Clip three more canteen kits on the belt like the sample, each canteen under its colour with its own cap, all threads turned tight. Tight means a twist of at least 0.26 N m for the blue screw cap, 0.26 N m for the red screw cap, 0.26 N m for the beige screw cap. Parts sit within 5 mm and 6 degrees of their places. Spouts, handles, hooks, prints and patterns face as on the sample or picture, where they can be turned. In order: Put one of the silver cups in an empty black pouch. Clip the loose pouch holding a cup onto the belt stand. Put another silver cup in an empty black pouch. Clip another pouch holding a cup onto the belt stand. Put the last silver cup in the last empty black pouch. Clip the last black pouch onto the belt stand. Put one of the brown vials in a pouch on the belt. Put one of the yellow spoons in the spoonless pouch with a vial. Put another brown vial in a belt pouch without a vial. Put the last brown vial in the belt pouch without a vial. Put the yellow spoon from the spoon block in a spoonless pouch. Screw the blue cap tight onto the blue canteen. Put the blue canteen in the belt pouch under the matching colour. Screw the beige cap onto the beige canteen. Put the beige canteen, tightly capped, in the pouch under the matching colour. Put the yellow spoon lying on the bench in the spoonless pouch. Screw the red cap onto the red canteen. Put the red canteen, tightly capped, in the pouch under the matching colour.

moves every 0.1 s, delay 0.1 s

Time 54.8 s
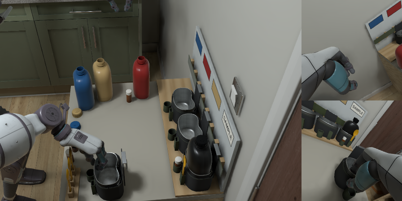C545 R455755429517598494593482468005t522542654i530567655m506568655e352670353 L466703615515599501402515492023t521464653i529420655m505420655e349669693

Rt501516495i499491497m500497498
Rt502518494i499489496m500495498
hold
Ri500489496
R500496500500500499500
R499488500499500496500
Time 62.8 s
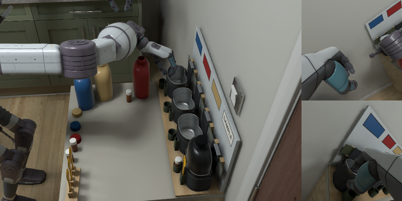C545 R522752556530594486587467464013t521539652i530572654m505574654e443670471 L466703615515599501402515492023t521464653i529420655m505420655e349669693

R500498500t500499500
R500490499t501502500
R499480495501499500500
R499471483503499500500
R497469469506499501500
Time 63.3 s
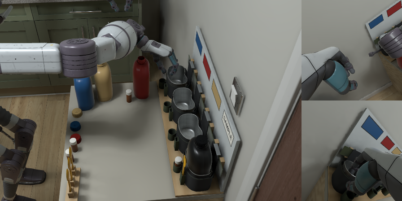C545 R522748556530594487587467464023t521536653i530580655m505580655e443668469 L466703616515599501402515492023t521464653i529420655m505420655e349669693

R496475454510499502500
R492483445512498502500
R486489442515498502500
R477492446516498502500
R466496455518497503500
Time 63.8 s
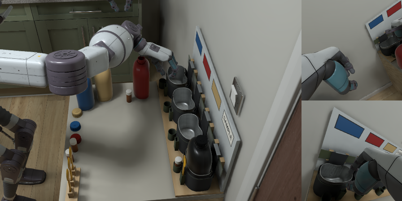C545 R519737535529596503589475462023t522536653i530580655m505580655e439661439 L466703615515599501402516492023t521464653i529420655m505420655e349669693

R458500465519497503500
R454505478518497503500
R456509490515498502500
R465509499511498502500
R477508502507499502500
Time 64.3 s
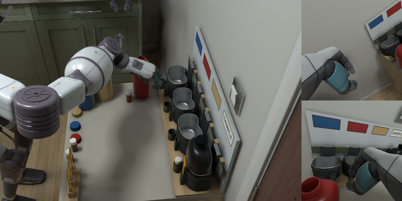C545 R500737520524592532591490461023t522537653i530580655m505580655e425667406 L465703615516599501402516492023t521464653i529420655m505420655e349669693

R489504502
hold
hold
hold
hold
hold
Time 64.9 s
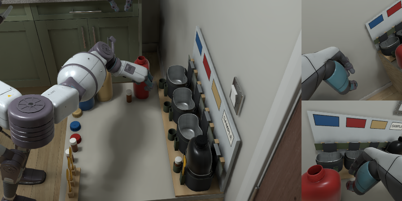C545 R494739520522590538592494461023t522536653i530580655m505580655e422670402 L466703615515599501402515492023t521464653i529420655m505420655e349669693

Rt499493502i499508502m501495496
Rt499478503i497525503m502480480
Rt500466502i494536501m502474458
Rt501460497i494534497m501484451
Rt501471496i495524495m501494466
Rm501499485
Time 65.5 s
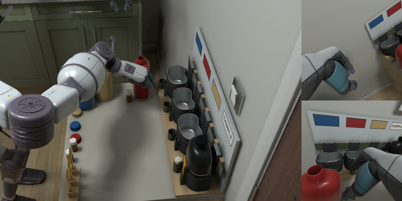C545 R494739520522590538592494461063t521502655i524617656m507553611e422670402 L466703615515599501402515492023t521464653i529420655m505420655e349669693

Rm501500494
Rm500501496
R499501500501500500500t500506501i500498500
R494505502502499500500t500509501i500495501
R487510505503499500500t500511501i500492502
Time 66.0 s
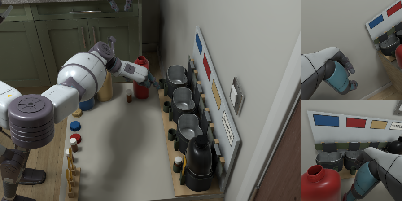C545 R494739521522590538592494461082t522488652i521628653m508554593e422670402 L466703615515599501402515492023t521464653i529420655m505420655e349669693

R480516508505499500500t500510500i500491501
R474520511506499501500t500510500i500490500e497516497
R473522511506499501500t500511500i500490500e497517497
R474520511506499501500t500511500i500490500e497517498
R480517509505499501500t500511500i500490500
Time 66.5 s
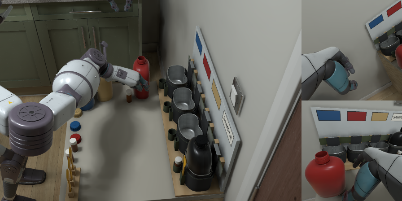C545 R484746524521587545593498462057t522506653i522613654m508554593e421677400 L466703615515599501402515492023t521464653i529420655m505420655e349669693

R486510506t500511500i500490500
R493505503502500500500t500510500i500490500
R497502501501500500500t499509500i500489500
Rt499507500i500490500
Rt500502500i500496500m500500499
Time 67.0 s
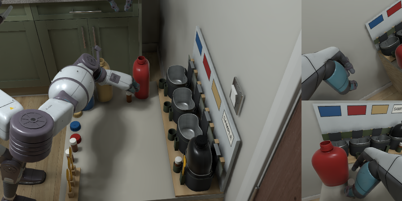C545 R477751527520584550593500463033t522522653i522596655m508554593e420682399 L466703615515599501402515492023t521464653i529420655m505420655e349669693

Rt500498500m500501500
Rt500501500i500498500
R501505500t500503499i500495499m501500500
R502513501499500500500t501510498i501489498m500500496
R501520502t500502500i500498500m500500501
R501520501t500502501i500499501m500500501
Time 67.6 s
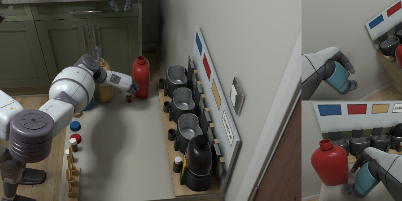C545 R477753527520585549593500463022t522528652i522587654m509554591e420684400 L466703615515599501402515492023t521464653i529420655m505420655e349669693

R500515500t500501501i500499501m500500502
Rt500503500
Rt500505500i501495500
hold
Rt499504500i500496500
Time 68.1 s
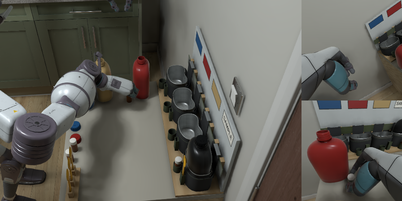C545 R478759527520585549593500463016t522532653i523584655m509554593e420687401 L466703615515599501402515492023t521464653i529420655m505420655e349669693

Rt500504500i500496500
Rt500504500i500496500
Rt500501500i500498500
Rt500503499i500496499m500500499
Rt500508498i501492498m500500496
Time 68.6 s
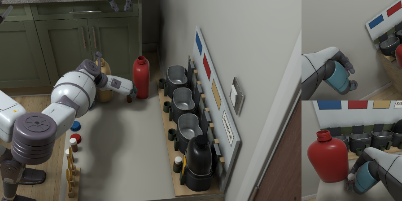C545 R478759527520585549593500463010t521536653i523579655m509554593e420687401 L466703615515599501402515492023t521464653i529420655m505420655e349669693

Rt501511497i502489497
Rm500500496
Rt502512497i502489497m500500496
R501498500t501511497m500500496
R501491499500501500500m500500496
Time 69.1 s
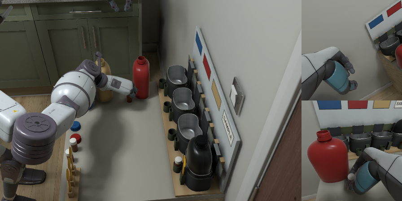C545 R478759527520585549593500463008t521538653i524578655m509554586e420687401 L466703615515599501402515492023t521464653i529420655m505420655e349669693

R503483495500503500500m500500496e500488498
R509482488500508500500e500489497
R515486480500513500500m500500496e500493499
R519491473500517500500e500497500
R523490470500519499500
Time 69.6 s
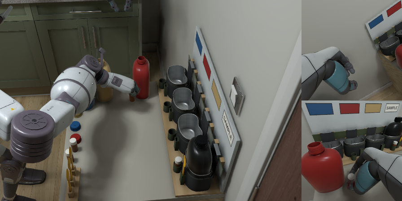C545 R482753522526585546587500452008t521538653i524578655m509554580e420684400 L465703615515599501402515492023t521464653i529420655m505420655e349669693

R523491469500520500500t502511498m500501499
R523491469500520500500
R524490469499521500500
R524491470499521500500
R524491470499521500500
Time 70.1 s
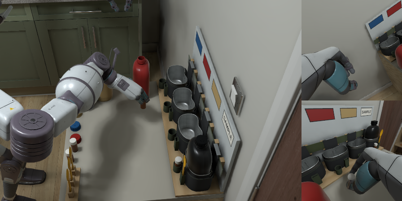C545 R495748506540585535566500425008t521538653i524578655m509555579e420683400 L466703615515599501402515492023t521464653i529420655m505420655e349669693

R524491470499521500500
R523490469499521500500e507496509
R524490470500520500500e507495509
R524490470500520499500
R524491470499521500500
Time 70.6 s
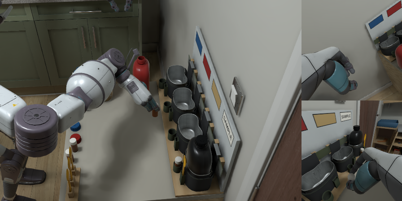C545 R508743491549585520536501407008t521538653i524578655m509555579e423682403 L466703615515599501402515492023t521464653i529420655m505420655e349669693

R524492470499521500500e510492514
R525492470499520500500e511483515
R524496473500518500500e511486516
R521501476500516500500
R515511485500510500500
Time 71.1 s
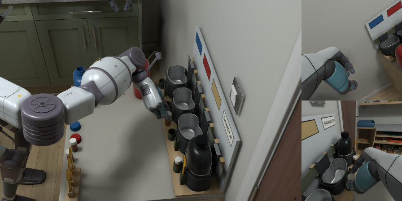C545 R520740476553585502503501400008t521538653i524578655m509555579e427677409 L466703615515599501402515492023t521464653i529420655m505420655e349669693

R510515493499505500500
R504512499
R501504501
hold
hold
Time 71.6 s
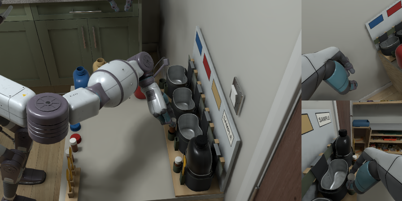C545 R524744473553585498496500400008t521538653i524578655m509555579e429679413 L466703615515599501402515492023t521464653i529420655m505420655e349669693

hold
R501502500
R501504500
R500506500501500500500
R500506500
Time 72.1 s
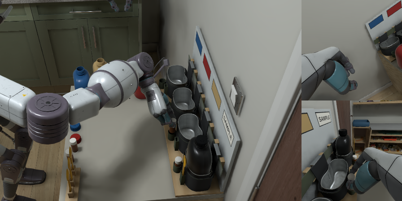C545 R524745473553585498496500400008t521538653i524578655m509555579e429680413 L466703615515599501402515492023t521464653i529420655m505420655e349669693

R500506499
R501506500
R501506500t503511497i501489497
R500506500
R499506500
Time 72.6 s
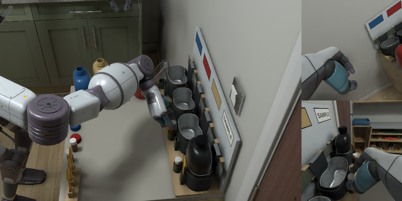C545 R524748473553585499496501400008t522538653i524578655m509555579e429681414 L466703615515599501402515492023t521464653i529420655m505420655e349669693

R499506500
R500506500
R500507500
R500507500
R500506500
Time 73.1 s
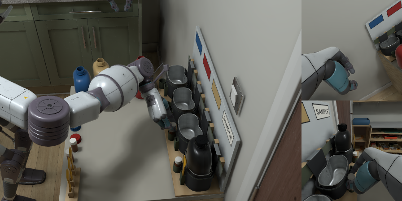C545 R524752473553585499496501400008t523538653i523578655m509555579e429683414 L466703615515599501402515492023t521464653i529420655m505420655e349669693

R500505500
R500506500
R500506500
R500506500
R500505500
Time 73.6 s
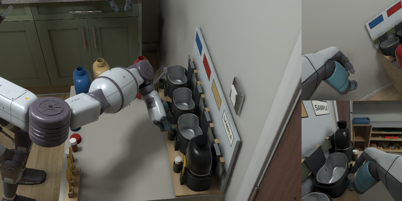C545 R524754473553585499496501400008t523538653i523578655m509555579e429685414 L466703615515599501402515492023t521464653i529420655m505420655e349669693

R500504500t500511497
hold
hold
Rt500506499i501494499
R500500499t501500500i500499500
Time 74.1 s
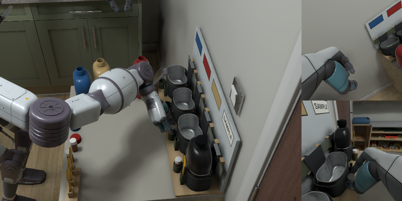C545 R524755473553585499496501400009t522538653i523578655m509555579e429685415 L466703615515599501402515492023t521464653i529420655m505420655e349669693

Rt500499500i500501500
hold
Rt500499500i500501500
Ri500501500
Rt500495500i499505500m500500501
Rt500494500i499506500m500499507
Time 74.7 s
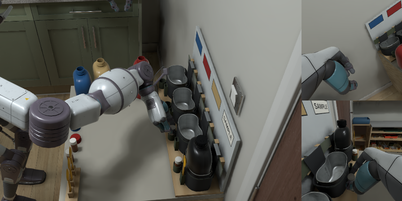C545 R524755473553585499496501400012t523535654i523580655m509555579e429685414 L466703615515599501402515492023t521464653i529420655m505420655e349669693

Rt499495500m500500507
Rt499498500m500500507
R500497500m500500503
R499488499m500500503
R495480496500498501500m500500503
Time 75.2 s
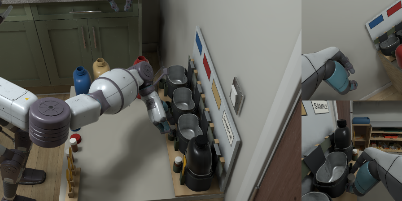C545 R524755473553585499496501400020t522530654i522586655m509555587e429685414 L466703615515599501402515492023t521464653i529420655m505420655e349669693

R485478489500493503500
R475482481500488505500t500504500i501496500m500500504
R467485473499484506500t500503499i500497499
R464486471499482507500t500506499i501494499m500500501
R462487471499481507500t500502500i500498500m500500501
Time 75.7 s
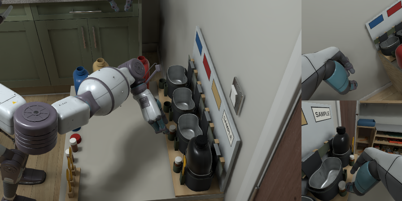C545 R515746466548588505510500401016t522532653i523583655m509554592e421678401 L466703615515599501402515492023t521464653i529420655m505420655e349669693

R462487471498481507500t500501500i500499500
R462488471497481507500t500505499i500495499m500500498
R463487471497481507500t500501500i500499500m499500500
R463487471497481507500t500502500i500498500
R463487471497481506500t499497501i499503501e446487463
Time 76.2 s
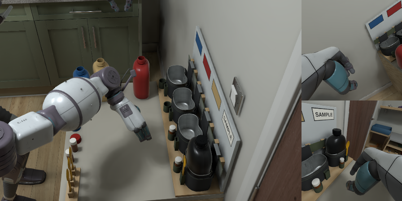C545 R496740452535593514542498409009t522537653i523579654m509554591e400671377 L466703615515599501402516492023t521464653i529420655m505420655e349669693

R463488472496481506500t500499500m500500501
R463487473495481505500
R463486473495481505500
R462488472495481505500
R462488472495481504500
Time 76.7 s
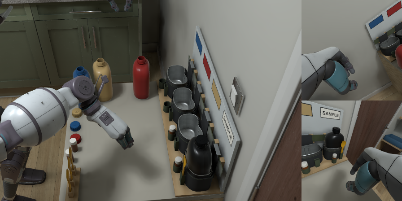C545 R478734437521597515570496428012t522536653i523581655m508554593e373667360 L466703615515599501402515492023t521464653i529420655m505420655e349669693

R462488473495481504500
R463487473495482504500
R463487473494482503500
R462488473494481503500
R462488473494481503500
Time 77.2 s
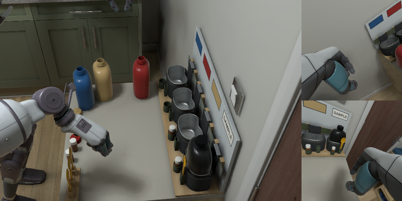C545 R459727423511599510589495454012t522536653i523581655m508554593e342669351 L466703615515599501402516492023t521464653i529420655m505420655e349669693

R462487472494481502500
R463489474493481501500
R465493476494483501500e444514506
R471500480495486501500
R482509487497491501500
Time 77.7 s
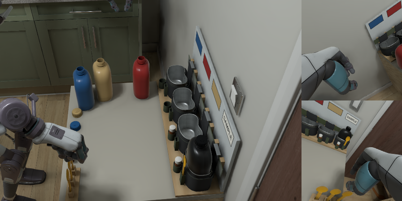C545 R440722409507600501599493486012t522536653i523581655m508554593e312674350 L466703615515599501402516492023t521464653i529420655m505420655e349669693

R492515493
R498512498500499500500
hold
hold
hold
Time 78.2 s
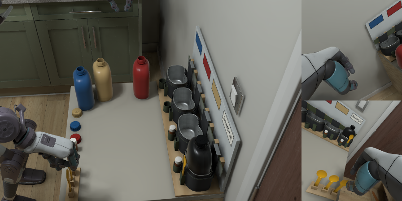C545 R435726405507600499600493494012t522536653i523581655m508554593e303677351 L466703615515599501402515492023t521464653i529420655m505420655e349669693

R500507501
R501515501500499501500
R501521501
R501521500i501497500
R500519500t500504501i501494500
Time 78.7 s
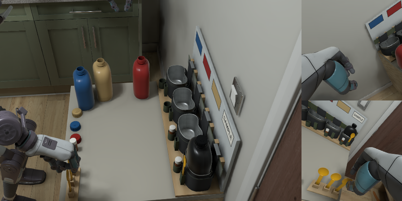C545 R435731405506600499600494495012t522536653i523581655m508554593e304676351 L466703615515599501402515492023t521464653i529420655m505420655e349669693

R499516500i501494500
R499509500t499504500i500494500
Rt499506500i500494500
R500500500t500506500i501494500
Rt500505500i501494500
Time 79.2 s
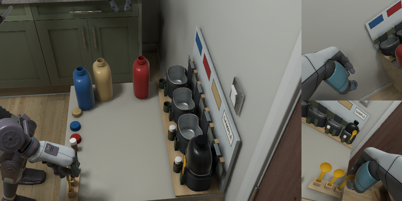C545 R435737405506600499600494495003t521541653i524573655m508554593e304676351 L466703615515599501402515492023t521464653i529420655m505420655e349669693

Rt500506500i501494500
Rt500506500
Rt501505498i501494498m500500499
Rt502510496i502489495m500500496
Rt502514494i503485493
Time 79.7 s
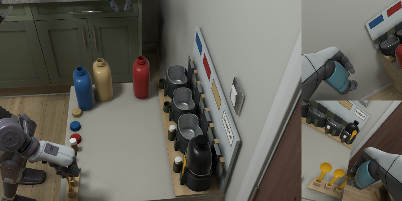C545 R435737405506600499600494495000t521546654i525568656m508554593e304676351 L466703615515599501402515492023t521464653i529420655m505420655e349669693

Ri502486495m501500496
Ri502485495m501500496
Rm500500496
Rt502514496m500500496
R500495500
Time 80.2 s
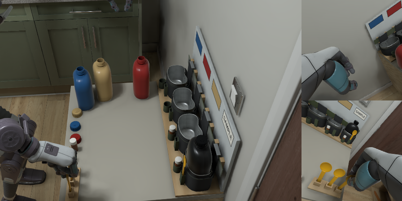C545 R435738405506600499600494495000t521546653i525567655m509554586e304676351 L466703615515599501402515492023t521464653i529420655m505420655e349669693

R500486500500502500500i502486495m500500496
R501477500e500502500
R503473502500503500500m500500497e504503499
R512476507m500501497
R525483514
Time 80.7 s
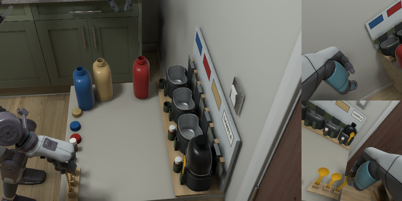C545 R436730405507600499599493492000t521546653i525567655m509554581e305676351 L466703615515599501402515492023t521464653i529420655m505420655e349669693

R539490521499499500500
R548493526
R552493530500498499500
R553492530
R553492530500498499500
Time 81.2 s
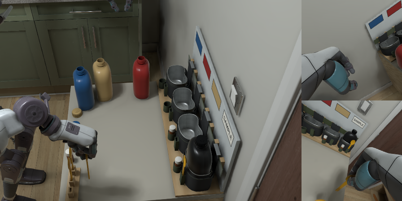C545 R454724416507600499600493493000t521546653i525567655m509555579e330671350 L466703615515599501402515492023t521464653i529420655m505420655e349669693

R552493530500498499500e564485510
R553493530500498498500e561485513
R553492529500498498500e558485516
R552494529e557488519
R552492530500498498500e555488522
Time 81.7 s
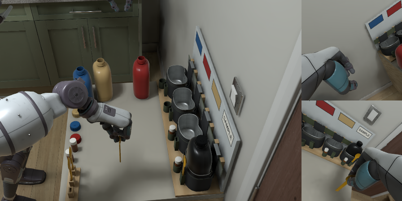C545 R480720432508600500600492496000t521546653i525567655m509555579e362664356 L466703615515599501402515492023t521464653i529420655m505420655e349669693

R552493530
R553493529500498498500
R553493529
R553493529500498498500e548491531
R550496528e544494532
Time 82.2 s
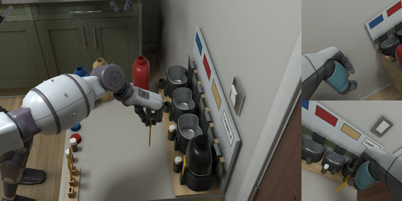C545 R506717448509600500600491499000t521546653i525567655m509555579e389659370 L466703615515599501402515492023t521464653i529420655m505420655e349669693

R546501524500498498500e539499530
R537508517e530505524
R525514508e518505515
R513514502e510505508
Re503505502
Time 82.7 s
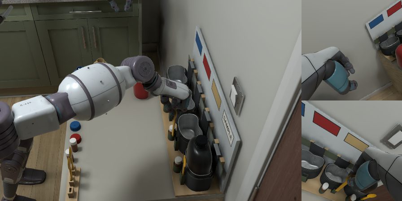C545 R526718459509600500600491502000t521546653i525567655m509555579e406658383 L466703616515599501402515492023t521464653i529420655m505420655e349669693

hold
hold
R499502499
Rt503514496
hold
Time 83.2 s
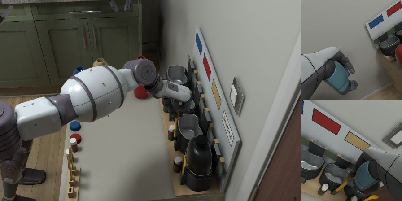C545 R527720459510599501599490502000t521546653i525567655m509555579e407659384 L465703615515599501402515492023t521464653i529420655m505420655e349669693

R501501500
R502502500
R504504499499500500500
R505504499
R505504499
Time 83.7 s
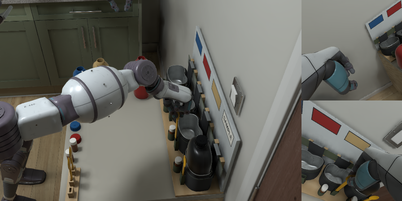C545 R528721459511599500599489502000t521547653i525567655m509555579e407660384 L466703615515599501402515492023t521464653i529420655m505420655e349669693

R504504499
R502505500499500500500
R501506500
R501506501
R501506500
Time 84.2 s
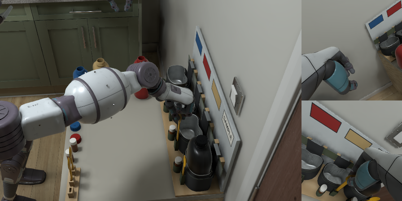C545 R530723459510599499599490502000t521547653i525567655m509555579e408661385 L466703615515599501402515492023t521464653i529420655m505420655e349669693

R500505500
R500504500
hold
hold
hold
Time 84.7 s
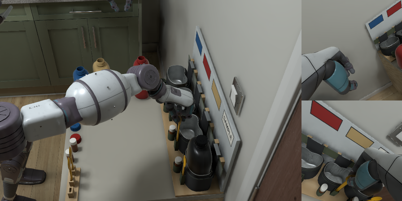C545 R530726459510599499599490502000t521547653i525567655m509555579e409662386 L466703615515599501402515492023t521464653i529420655m505420655e349669693

R500509500
R500518500
R500526499
R500524499
R500520500500500499500
R500514501e500504500
